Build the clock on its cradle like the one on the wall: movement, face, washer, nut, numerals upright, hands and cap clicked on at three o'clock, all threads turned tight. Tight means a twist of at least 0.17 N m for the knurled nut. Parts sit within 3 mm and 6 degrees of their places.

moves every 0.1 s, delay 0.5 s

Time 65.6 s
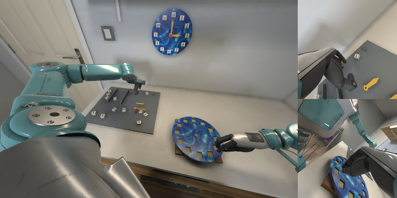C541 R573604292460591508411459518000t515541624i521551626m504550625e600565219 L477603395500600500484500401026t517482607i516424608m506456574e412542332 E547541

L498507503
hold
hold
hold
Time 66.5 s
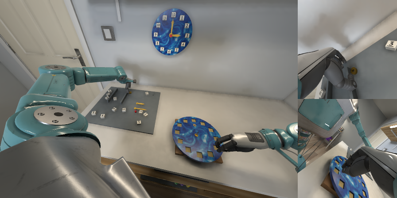C541 R573604292460591508411459518000t515541624i521551626m504550625e600565219 L461615411500600500499500400026t517482607i516424608m506456574e414546333 E547541

L501513499500502500500i501505500
L500509500t500501500i501505500
L500508499t500504500i501505500
Li500505500
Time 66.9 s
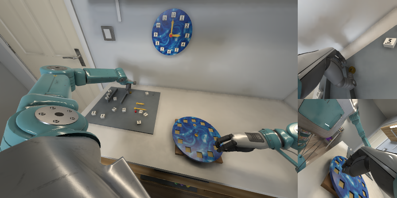C541 R573604292460591508411459518000t515541624i521551626m504550625e600565219 L461620411500600499495499400020t517478607i517429608m506456574e415547334 E547541

Li500505500
Ri500498499 Li500505500
Li501505500
L500506498i501505500
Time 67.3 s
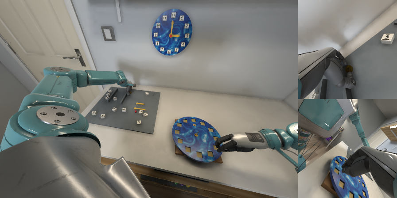C541 R573604292460591508411459518000t515541624i521551626m504550625e600565220 L461622411500600501494501400017t517478607i518434608m506457573e416548334 E547541

L500502498i501505500
L500494498i501505500
L501477498i500505500
L505460496t500499500i500501500
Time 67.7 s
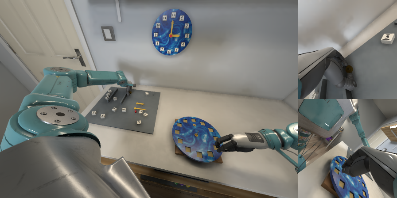C541 R573604292460591508411459518000t515541624i522551626m504550625e600565220 L461622411500600501494501400017t517481607i518440608m506457572e416548334 E547541

L515458485500501500500t500496499i500502499m500500499
L526465474500502500500t500498500i500502500m500500501
L537479464500502500500t500495500m500500501
Ri499497499 L545492457499503500500t501495500i500502500m500500501
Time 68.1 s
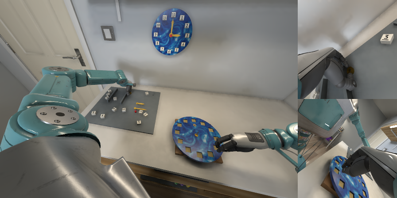C541 R573604292460591508411459518000t515541624i522551625m504550625e600565219 L461617410500600500494500400014t517481607i519446608m506456574e414546333 E547541

L548499453499504500500t501495500
L548500453500503500500t501495500e515508510
Ri500497499 L548500453500503500500t500495500
L548499454499503500500t500495500
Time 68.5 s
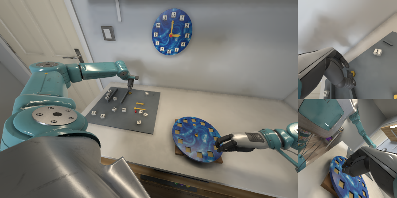C541 R573604292460591508411459518000t515541624i522551625m504550625e600565220 L474603398500600500491500400009t517477607i519448608m506457575e412542332 E547541

L547501454499504500500t500495500
Rt501503499 L548501454499504500500t500495500
L548500453500503500500t500495500e545518514
L548500453500503500500t500495500e552518511
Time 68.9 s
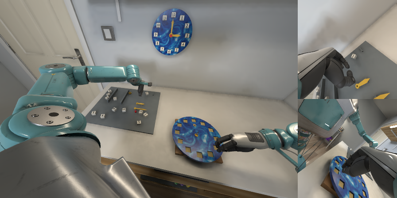C541 R573604292460591508411459518000t515541624i521551626m504550625e600565220 L495602377500600501486501401002t517470607i519449608m506457575e418546336 E547541

L548500454500503500500t500495500e555517508
L548501454499504500500t500495500e559517503
L548500453499504500500t500495499e561515498
L548500453500503500500t500499498i500502499m500500499e562513492
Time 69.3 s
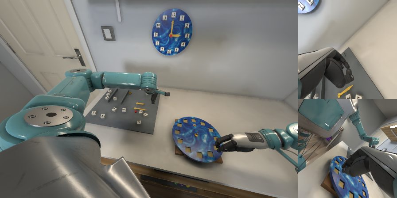C541 R573604292460591508410459518000t515541624i522551626m504550625e600565219 L513602360500600500482500402000t518465607i519449608m506457575e435554342 E547541

L548500453500503500500t501498498i501503499m500500497e563502489
L547500454500504500500e561487489
L541500459m500500497e554477488
L534501466500502499500t500498499i500502499m500500497e544475487
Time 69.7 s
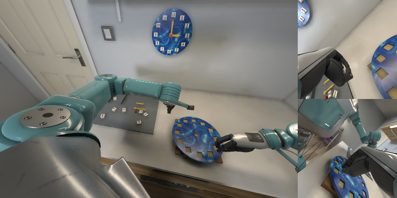C541 R573604292460591508411459518000t515541624i522551626m504550625e600565219 L536602337500600500476500403000t517460607i519448608m506457575e460561343 E547541

L521505479499502499500m500500497e526483491
L510508491e511493496
L503505498
L501501499m500500499
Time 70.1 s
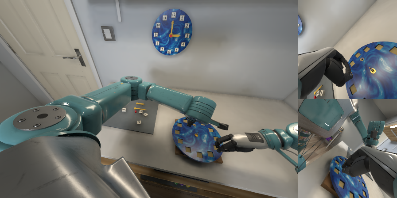C541 R573604292460591508411459518000t515541624i522551626m504550625e599565220 L555603318500600500472500404000t518461606i520449608m506457571e486558338 E547541

L500500499
hold
Li500501499
hold
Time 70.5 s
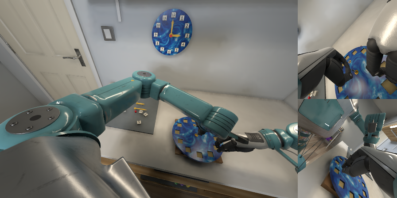C541 R573604292460591508411459518000t515541624i522551626m504550625e600565219 L559605314500600500471500404000t518461606i519449608m506457569e494553335 E547541

hold
L497496504t500501499i500499499e498490503
L491492509t500509501i499489501m500500502e492483507
L479494520500499500500t498517502i498479501e478486513
L468498531500498500500t499520501i497477501m500500502e462493518
L459500540500497501500i498484499m500500505e450495519
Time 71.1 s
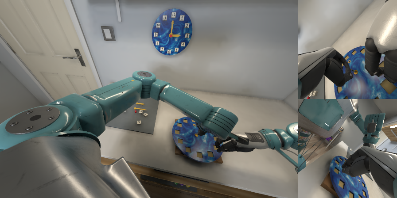C541 R573604292460591508411459518000t515541624i522551626m504550625e600565219 L559605314500600500471500404000t518461606i519449608m506456568e494553335 E547541

L455500544500497500500e441494517
L453500546500497500500t500502499i500498499
L453500547500496500500
L453500546500496500500
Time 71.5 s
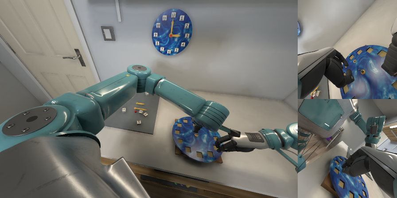C541 R573604292460591508411459518000t515541624i522551626m504550625e600565219 L551603322500600500472500404016t516475608i517431609m506457570e484548341 E547541

L453500546500497500500
L453500546500497501500
L453500546500496501500
L453500546500496500500
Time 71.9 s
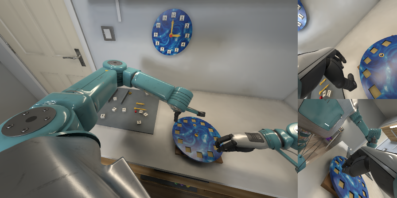C541 R573604292460591508411459518000t515541624i522551626m504550625e600565219 L531603342500600500477500403026t516482607i516424607m506457574e458546346 E547541

L453500546501497500500
L452500546501497500500
L453501546500497500500
L453500546500496500500
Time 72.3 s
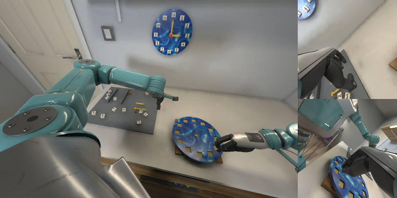C541 R573604292460591508411459518000t515541624i522551626m504550625e600565219 L511603362500600499482499402026t516482607i517424607m506457574e433544343 E547541

L453501546
L453507546501497500500
L455513545501496500500
L461523539
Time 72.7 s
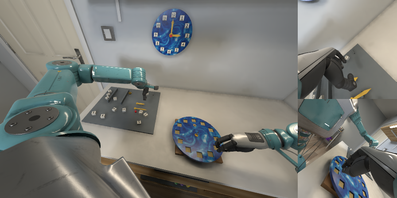C541 R573604292460591508411459518000t515541624i522551626m504550625e600565219 L490603382500600499486499401026t516482607i517424607m506457574e417542335 E547541

L469528531500498500500
L481523518
L492514507
L499507502
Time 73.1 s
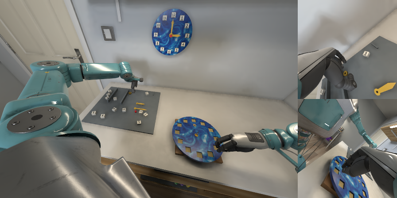C541 R573604292460591508411459518000t515541624i522551626m504550625e600565219 L470606402500600500492500400026t516482607i517424607m506457574e412542332 E547541

hold
hold
hold
L500499499
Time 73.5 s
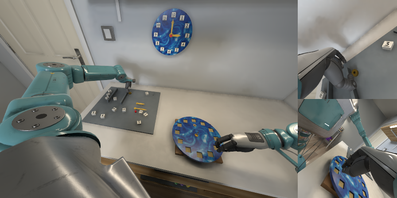C541 R573604292460591508411459518000t515541624i522551626m504550625e600565219 L461615410500600499493499400026t516482607i517424607m506457574e414543333 E547541

hold
hold
hold
L500501500501500504500
L501502499501501509500
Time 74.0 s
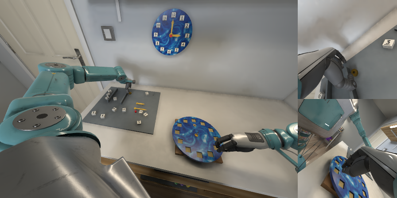C541 R573604292460591508411459518000t515541624i522551626m504550625e600565219 L461615411500600500493500400026t516482607i517424607m506457574e414544333 E547541

L502504498502504521500
L502505497503505532500
L502507496504506536500
L502507496505506534500
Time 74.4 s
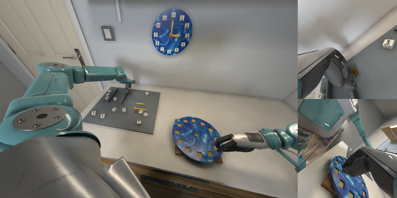C541 R573604292460591508411459518000t515541624i522551626m504550625e600565219 L461615411498600500493500400026t516482607i517424607m506457574e415544334 E547541

L501507497504504524500
L501508499502502512500
L500510500
L499511500500500501500
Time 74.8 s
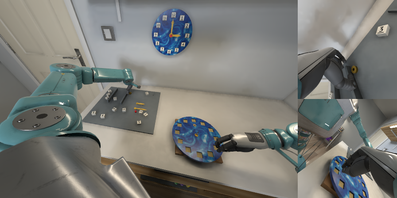C541 R573604292460591508411459518000t515541624i522551626m504550625e600565219 L460617410459591506487500401026t516482607i517424607m506457574e423547338 E547541

L500507500
hold
L500501500500500500500
hold
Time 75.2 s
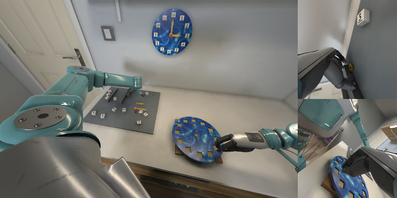C541 R573604292460591508410459518000t515541624i522551626m504550625e600565219 L460620409440579511483500402026t516482607i517424607m506457574e430551341 E547541

Lt501497500i500503500
Lt501495500i500505500
hold
Li501505500
Li501505500
hold
Lt500504500i500504500
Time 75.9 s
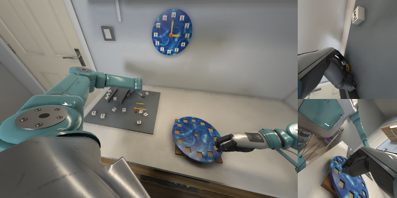C541 R573604292460591508411459518000t515541624i522551626m504550625e600565220 L460622409439579511483500401025t516481606i516425607m506457574e431551341 E547541

Li500504501
Li500504501
Li500504500
Li501505500
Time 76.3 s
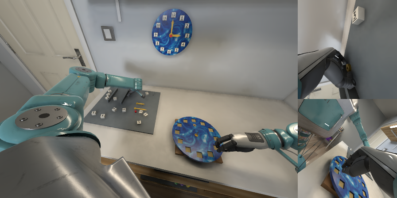C541 R573604292460591508411459518000t515541624i522551626m504550625e600565220 L460622409440579511483500402018t516477606i517431607m506457574e431551341 E547541

Li501505500
Li500505500
Li500505500
Li500505500
